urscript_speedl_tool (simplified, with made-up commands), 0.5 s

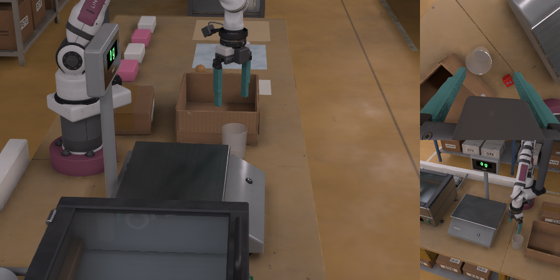R 57 683 1600, -1 100 -1, -74 -1 -67, 80. Camera 1726, 0 45 89, 100 -1 0

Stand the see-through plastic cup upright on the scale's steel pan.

speedl(in_tool([-0.023, -0.048, 0.131, 0.00, 0.00, 0.00]), a=5)
rq_move(0)
